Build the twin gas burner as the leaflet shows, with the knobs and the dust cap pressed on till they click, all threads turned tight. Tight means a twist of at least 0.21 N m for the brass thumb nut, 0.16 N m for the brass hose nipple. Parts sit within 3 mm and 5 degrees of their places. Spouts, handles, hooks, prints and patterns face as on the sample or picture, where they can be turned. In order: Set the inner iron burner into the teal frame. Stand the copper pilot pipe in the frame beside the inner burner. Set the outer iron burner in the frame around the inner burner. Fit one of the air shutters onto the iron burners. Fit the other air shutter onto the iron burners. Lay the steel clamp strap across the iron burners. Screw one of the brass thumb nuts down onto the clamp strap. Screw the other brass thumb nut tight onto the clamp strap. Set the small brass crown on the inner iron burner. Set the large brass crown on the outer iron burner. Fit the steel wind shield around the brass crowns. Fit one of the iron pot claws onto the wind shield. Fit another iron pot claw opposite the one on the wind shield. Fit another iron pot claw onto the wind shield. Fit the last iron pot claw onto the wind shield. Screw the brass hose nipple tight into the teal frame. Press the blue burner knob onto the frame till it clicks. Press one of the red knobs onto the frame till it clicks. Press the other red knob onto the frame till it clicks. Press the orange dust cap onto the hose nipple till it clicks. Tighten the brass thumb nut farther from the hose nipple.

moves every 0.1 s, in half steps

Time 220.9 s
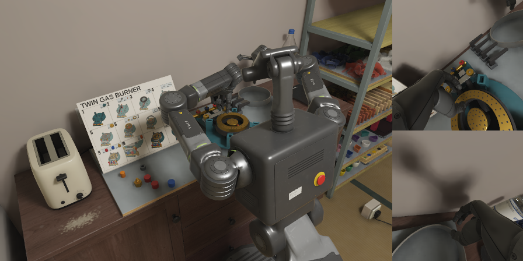C536 R572690630500600500514500599018t515530624i523563626m506563625r490540566l479540559e608634536 L522679539505599490550488414031t515476624i523430626m506430626r490460565l478461559e473633469

L517482495507536497500
L527488495507554497500
L534496494509566497500
L534498494509568497500
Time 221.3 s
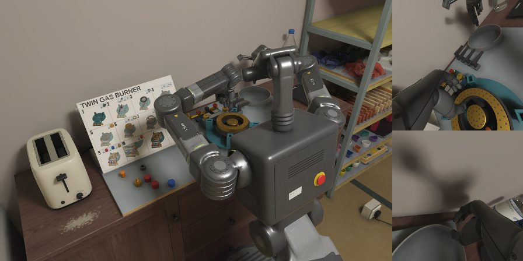C536 R572690630500600500514500599018t515530624i523563626m506563625r490540566l479540559e608634536 L528677539503600493513493401034t515478624i523429626m506429626r490460566l478461560e469635468

L534496494509568497500e483518493
L534496494508568499500
L536496494508570499500
L536500494506568499500
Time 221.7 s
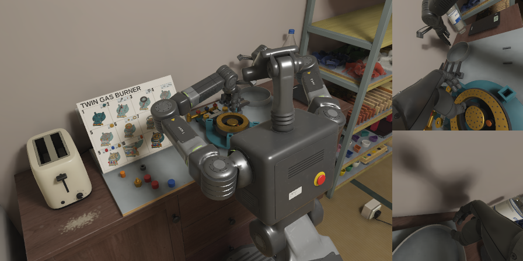C536 R572690630500600500514500599018t515530624i523563626m506563625r490540566l479540559e608634536 L535677538501600497465498407034t515478624i523429626m506429626r490460566l478461560e466640466

L529502495506562501500
L523510496506550501500
L515512497504532501500
L507506497502514500500
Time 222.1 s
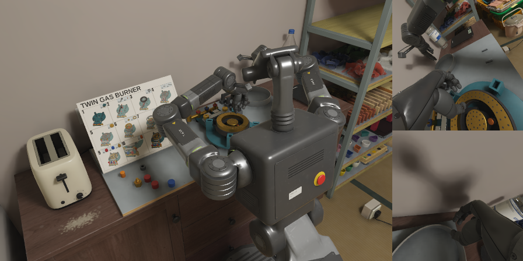C536 R572690630500600500514500599018t515530624i523563626m506563625r490540566l479540559e608634536 L540679538500600500438500422034t515478624i523429626m506429626r490460566l478461560e467645468

hold
hold
hold
L497514495
L497530493
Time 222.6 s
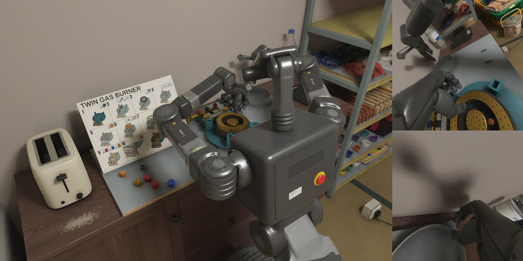C536 R572690630500600500514500599018t515530624i523563626m506563625r490540566l479540559e608634536 L540680538500600500437500422034t515478624i523429626m506429626r490460566l478461560e467646468

L499536494e496516499
L501530496
L502518500
L504504503
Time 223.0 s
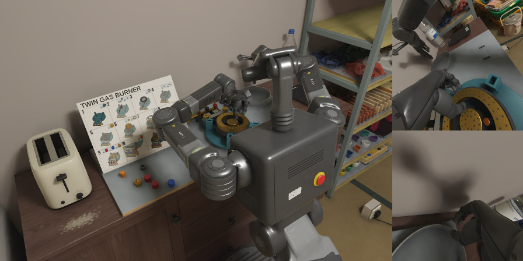C536 R572690630500600500514500599018t515530624i523563626m506563625r490540566l479540559e608634536 L540687538500600500438500422034t515478624i523429626m506429626r490460566l478461560e466649467

L506498503
L506498503
L506498503
L504498503
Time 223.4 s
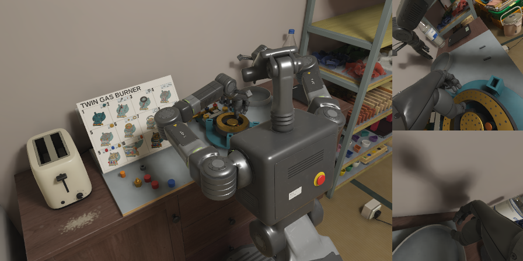C536 R572690630500600500514500599018t515530624i523563626m506563625r490540566l479540559e608634536 L541687539500600500438500422034t515478624i523429626m506429626r490460566l478461560e468649468

L502498502
L500496498
L497488493
L493478491t500498500
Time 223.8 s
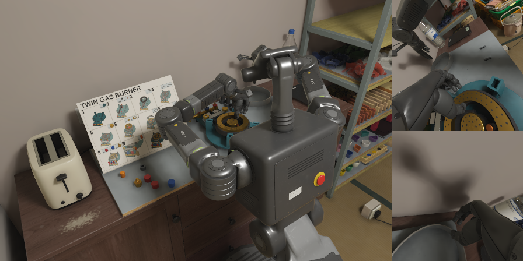C536 R572690630500600500514500599018t515530624i523563626m506563625r490540566l479540559e608634536 L541686539500600500438500422035t515479624i523429626m506429626r490460566l478461560e468648468

L495466491
L497460495
L498470498
hold
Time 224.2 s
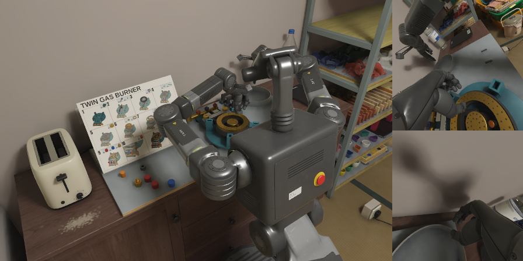C536 R572690630500600500514500599018t515530624i523563626m506563625r490540566l479540559e608634536 L541680539500600500438500422033t515477624i523429626m506429626r490460566l478461560e468645468

L501496496
hold
hold
hold
R501508496 L497478495
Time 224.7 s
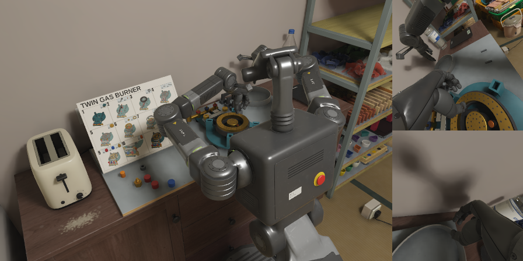C536 R572690630500600500514500599018t515530624i523563626m506563625r490540566l479540559e608634536 L541679539500600500438500422033t515477624i523429626m506429626r490460566l478461560e468645468

R501520496 L488460490500496500500
R501530496 L460456471500488500500
R501532496t500503500i500496500m500497500 L434466448500480500500e435476456
R499530494t500505500i500494500m500495500 L414478432500474500500
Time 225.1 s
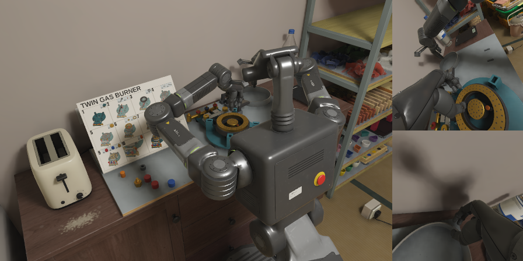C536 R572697630500600500514500599014t515531624i523561626m506561625r490540566l479540559e608637537 L531672532500600500446500416033t515477624i523429626m506429626r490460566l478461560e461641463

R499522496t500505500i500494500m500495500 L409488427500472500500
R501514496t500505500i500494500m500495500 L409496427498472500500
Rt500504500i500494500m500495500 L411496430498472500500
Rt500504500i500494499m500495500 L411496428498470500500e435494420
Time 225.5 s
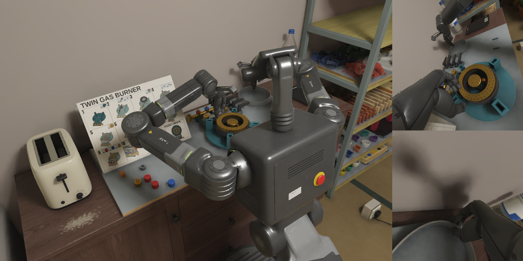C536 R572700630500600500514500599002t515537624i524554626m507555626r490540566l479540559e608639537 L513671517501600500464500407033t515477624i523429626m506429626r490460566l478461560e445640449

Rt500505500i500498499m500495500 L409496427500470500500
Rt500502500i500498499m500499500 L411496428500472502500
Rt502519492i497488496m499491495r500500498l500500499 L409496427498472502500
Rt505537479i494479490m498482488r500500497l500500497 L411496430498472500500
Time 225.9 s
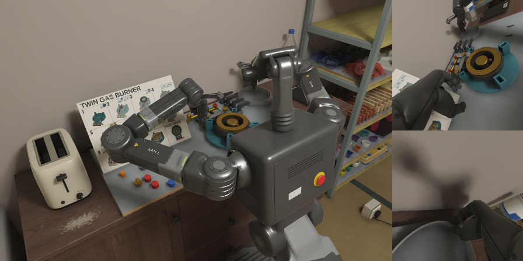C536 R572700630500600500514500599000t515540624i524552626m506552625r490540565l479540559e608639537 L494671502500600500485500401033t515477624i523429626m506429626r490460566l478461560e433640430

Rt508547466i492472484m497476483r500500497 L409496429498472500500
R500486498r500500497l501500498 L411494430500472500500e470502395
R501474496t509547467i491473485r500500497l501501498 L409494427500472502500e478498393
R501464496m497476484r500500497l501501498 L411496428500472502500e485500390
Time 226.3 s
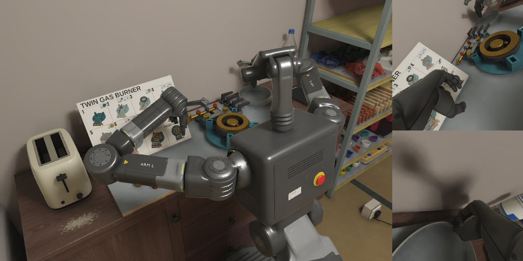C536 R572697630500600500514500599000t515541624i524551626m506551625r490540561l479540555e608638537 L476670488500600500505500400033t515477624i523429626m506429626r490460566l478461560e426641407

R501462496r500500497l500500498 L411496430498472500500
R498464498t509547466m497477484r500500497l500500498 L411496430498472500500
R498468498 L414496432498474500500
Rr500501498l500501498 L430496445500478500500
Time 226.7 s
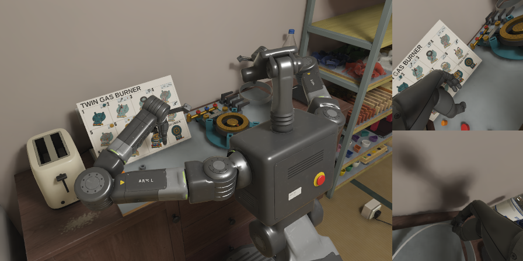C536 R572691630500600500514500599000t515540624i524550626m506551625r490540558l479541553e608635536 L458669474501600500524500403033t515477624i523429626m506429626r490460566l478461560e426642385

R501490496 L452498461500484500500
R502496498498500500500 L477498480500492502500
Rr500501499l500501499
R500498498
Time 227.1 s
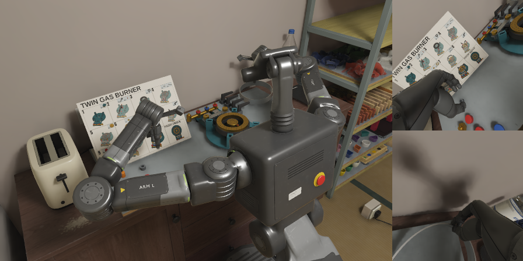C536 R572691630500600500514500599000t515540624i524550626m506551625r490541557l478542551e608635536 L453669470500600500529500404033t515477624i523429626m506429626r490460566l478461560e428643377

hold
Rr499501499
hold
hold
L502498500
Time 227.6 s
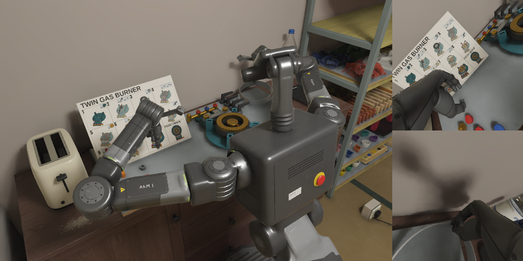C536 R572691630500600500514500599000t515540624i524550626m506551625r490542556l478542551e608635536 L453669470500600500529500404033t515477624i523429626m506429626r490460566l478461560e428643378

hold
hold
hold
R501476496
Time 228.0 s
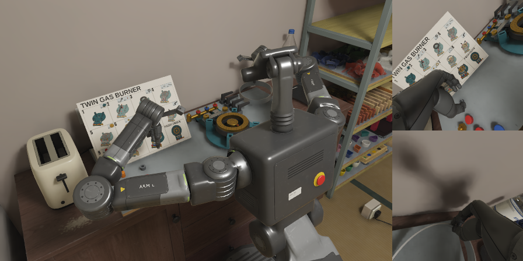C536 R572691630500600500514500599000t515540624i524550626m506551625r490542556l478542551e608635536 L453669470500600500529500404033t515477624i523429626m506429626r490460566l478461560e428643378

R501452494
R500424486498498500500
R497414469498494500500e520450487
R489432437496490499500
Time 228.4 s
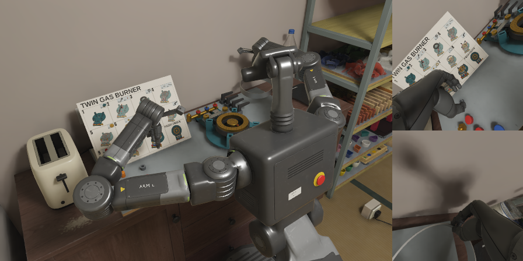C536 R572678627500600500512500599000t515540624i524550626m506551625r490542556l478542551e610629535 L453669470500600500529500404033t515477624i523429626m506429626r490460566l478461560e428643378

R477462409494486501500
R461484398494486501500
R447490399494488501500
R438490404494488499500e514478488
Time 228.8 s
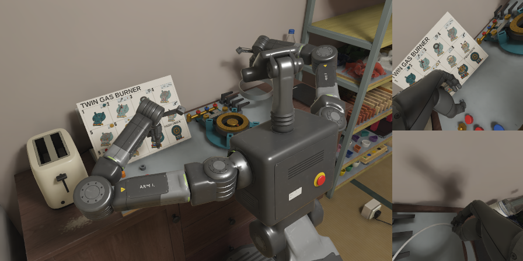C536 R565673608500600497503503600000t515540624i524550625m506551625r490542556l478542551e622622531 L454669470500600500529500404033t515477624i523429626m506429626r490460566l478461560e428643378

R436490403494488499500e504476490
R438490404494490501500e499478492
R440490404494490501500e493482495
R438492404492488501500e484482497
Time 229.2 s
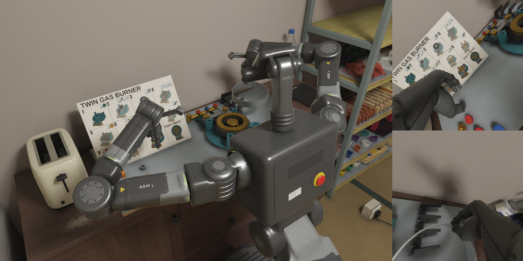C536 R552672589500600494495506600000t515540624i524550625m506551625r490542556l478542551e623617529 L453670470500600500529500404033t515477624i523429626m506429626r490460566l478461560e428643378

R437490406494488501500e480478497
R437490406494490501500
R438490404494490501500t509548465i491474484m497478485r500501500
R440490404494490501500
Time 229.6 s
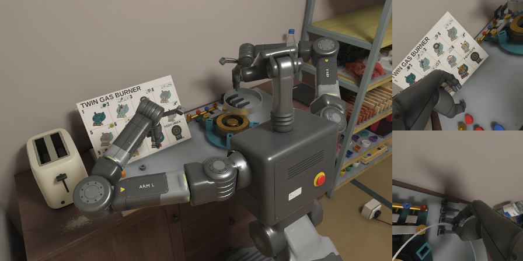C536 R539670569501600491487509599000t515540624i524550625m506551625r490542556l478542551e619613528 L453669470500600500529500404033t515477624i523429626m506429626r490460566l478461560e428643378

R441492406494490501500e460478497
R443502411494490501500e458478497
R447514420496490501500
R467528445496492501500
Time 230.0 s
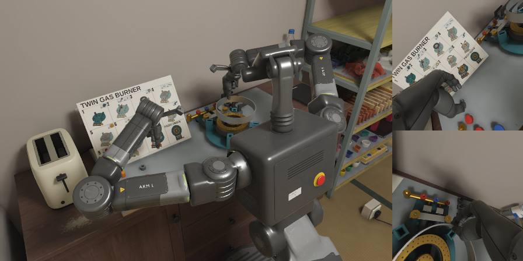C536 R527671550501599488480512597000t514540624i524549625m507551625r490543556l478542551e610609528 L453669470500600500529500404033t515477624i523429626m506429626r490460566l478461560e428643378

R488536476
R499528494
hold
hold
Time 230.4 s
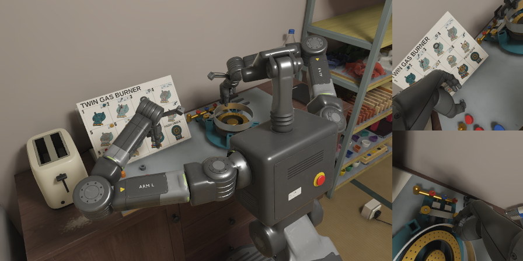C536 R525677547501599487479513597000t514540624i524549625m507551625r490543556l478542551e608611529 L453670470500600500529500404033t515477624i523429626m506429626r490460566l478461560e428643378

hold
hold
hold
R504498503
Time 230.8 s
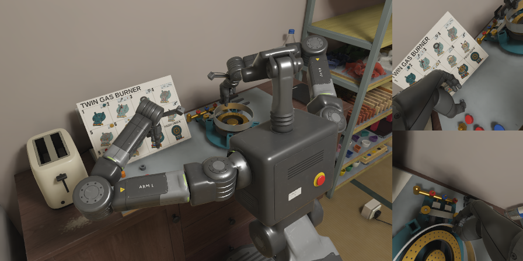C536 R525677547501599487479513597000t514540624i524549625m507551625r490543556l478542551e608611529 L453669470500600500529500404033t515477624i523429626m506429626r490460566l478461560e428643378

hold
R504498503
hold
hold
hold
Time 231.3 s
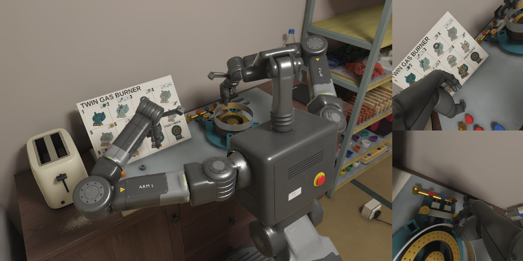C536 R525677548501599487479513597000t514540624i524549625m507551625r490543556l478542551e609612529 L453669470500600500529500404033t515477624i523429626m506429626r490460566l478461560e428643378

R498506498496500497500t510548464
R494516499495500495500
R494522499
R498524500
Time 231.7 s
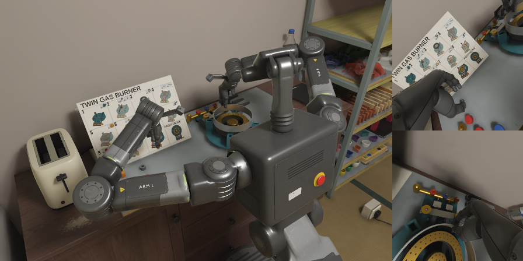C536 R524680548503599485479515597000t514540624i524549625m507551625r490543556l478542551e606613530 L453669470500600500529500404033t515477624i523429626m506429626r490460566l478461560e428643378

R502524498
R502522498e493506503
R502520498e494502501
R502518498
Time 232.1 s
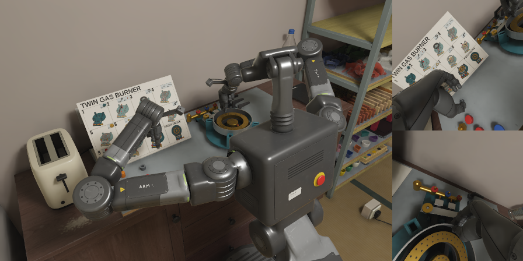C536 R524685548503599485479515597000t514540624i524549625m507551625r490543556l478542551e605614531 L453669470500600500529500404033t515477624i523429626m506429626r490460566l478461560e428643378

R502512498
hold
hold
hold
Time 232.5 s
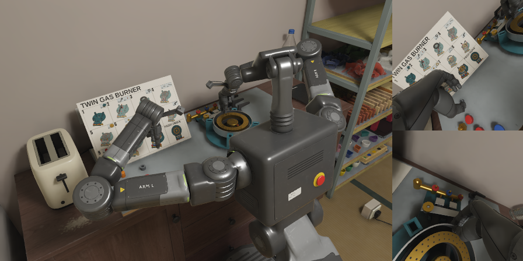C536 R524687548503599485479515597000t514540624i524549625m507551625r490543556l478542551e605615531 L453669470500600500529500404033t515477624i523429626m506429626r490460566l478461560e428643378

R502498498500502500500t507537479i494481490m498484490
Rt502512496i498494498m499495498
Rt500499500i500501500m500501500
Rt500499500i500501500m500501500
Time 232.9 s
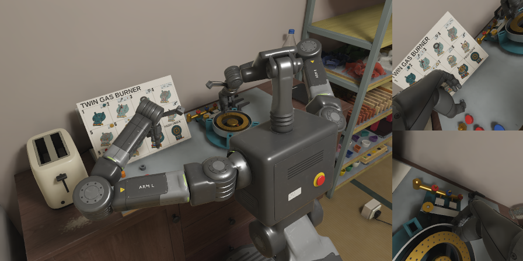C536 R524687548503599485480515597000t514539624i524551626m506552625r490543556l478542551e605615531 L453669470500600500529500404033t515477624i523429626m506429626r490460566l478461560e428643378

Rt500499499i500501499m500501499
R502494498t500498499i500502499m500502499
R502484498t500494500i500507500m500506500r500499502l500499501
R502470498t501494500i500509499m500508500l500498503
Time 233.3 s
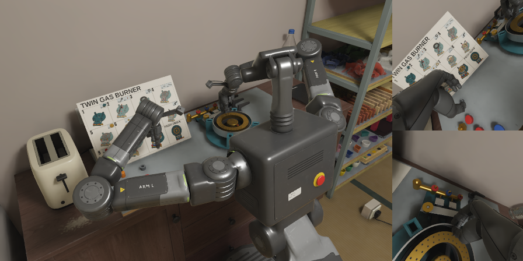C536 R524686548503599485480515597004t514536623i524555625m506556625r490542557l478542551e605615531 L453669470500600500529500404033t515477624i523429626m506429626r490460566l478461560e428643378

R502464498t501495501i500506500m500504501r500498506l501498506
R502466500500498500500t500500501i500502500r500499504l500499504
R502480500l500500502
Rt500502500r500500502l500500502
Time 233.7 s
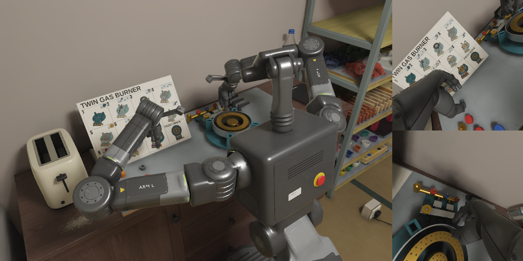C536 R524680548503599485479515597012t515533625i524560625m506560626r490541562l478540556e606613530 L453669470500600500529500404033t515477624i523429626m506429626r490460566l478461560e428643378

hold
Rr500500502
Rr500500502l501500501
R504490501t500494500i500505500m500505500r500500502
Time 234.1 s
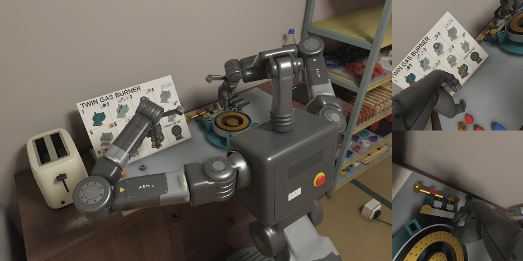C536 R524680548503599485479515597011t515534624i524560625m506560626r490541564l478540558e606613530 L453669470500600500529500404033t515477624i523429626m506429626r490460566l478461560e428643378

R509478506502498502500l501500501
R523476522504490503500t500496500m500504500l500499501
R545490544508480503500e559512498
R562506562511474506500e578524497
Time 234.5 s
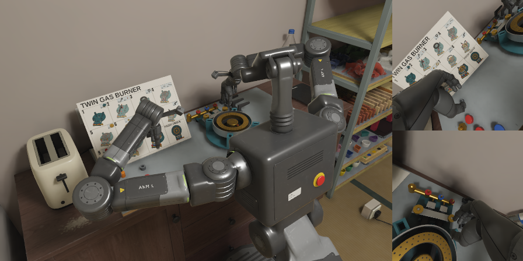C536 R529677554503599489470511595021t515529624i524565625m506565626r490541565l478539559e612613529 L453670470500600500529500404033t515477624i523429626m506429626r490460566l478461560e428643378

R569514569513470506500r500500501
R567514569513470504500
R566516566513470504500
R552520554511478504500
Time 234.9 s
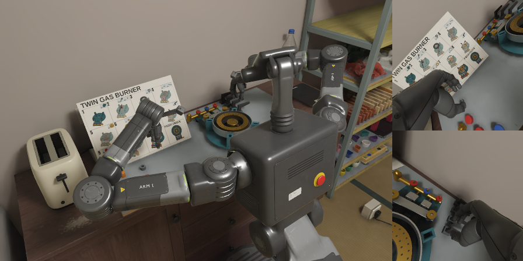C536 R543681569500600498450502587021t515528624i524565625m506565626r490541566l478539560e630621528 L453669470500600500529500404033t515477624i523429626m506429626r490460566l478461560e428643378

R531526532506486501500
R514524511
R504512501502498500500
R500502498
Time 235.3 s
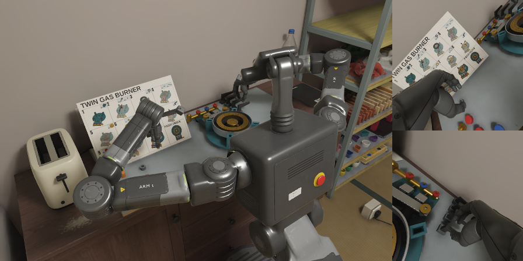C536 R545685572500600500446500584021t515528624i524565625m506565626r490541566l478539560e634626528 L453669470500600500529500404033t515477624i523429626m506429626r490460566l478461560e428643378

hold
hold
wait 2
Re496492499
hold
